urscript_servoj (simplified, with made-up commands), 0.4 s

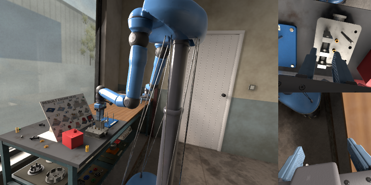R joints 56 27 58 9 -107 -157, 348 -552 121, -9 40 -91, 98 21 0, 94. L joints -11 -3 103 0 -100 19, 415 154 127, 0 0 -100, -14 99 0, 35. Torso joints 831. Base. Camera -298 903 527, 45 -88 -17, -88 -46 8
right: servoj([0.9776, 0.4787, 1.0047, 0.1592, -1.8710, -2.7415])
right: rq_move(0)
left: servoj([-0.1840, -0.0455, 1.7925, -0.0028, -1.7445, 0.3279])
left: rq_move(161)
set_torso([0.831])
set_base([0.000, 0.000, 0.0000])

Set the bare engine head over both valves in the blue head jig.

left: servoj([-0.1785, -0.0459, 1.7255, 0.0048, -1.6810, 0.3232])
